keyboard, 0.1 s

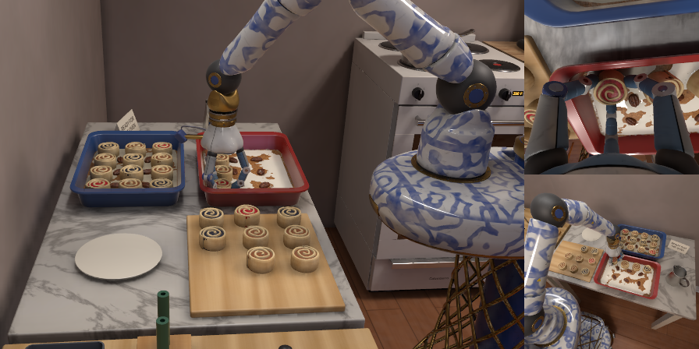R -62 597 1242, 0 100 0, 47 0 88, 41, tips 0 -30 146, 24 14 146, -24 14 146. Base. Camera 631, 2 41 91, 100 -5 0

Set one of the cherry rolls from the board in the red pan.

> z2 thumb 0 -2 0 index 4 2 1 middle -3 3 0
